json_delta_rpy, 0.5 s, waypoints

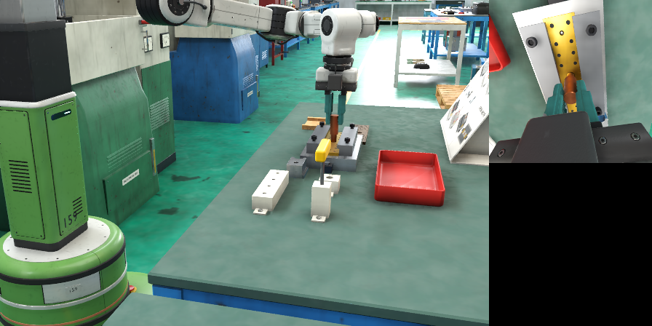R 752 39 96, 0 0 -100, -100 -2 0, 19. Base. Camera 911 -1238 398, -28 91 -31, 96 29 -1

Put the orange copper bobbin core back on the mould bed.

{"arm": {"position": {"x": 0.3, "y": 0.4, "z": -19.6}, "rotation": {"roll": -0.1, "pitch": 0.0, "yaw": 0.0}, "grip": 0.00}, "base": {"forward": 0.1, "left": 0.0, "turn_left": 0.0}}
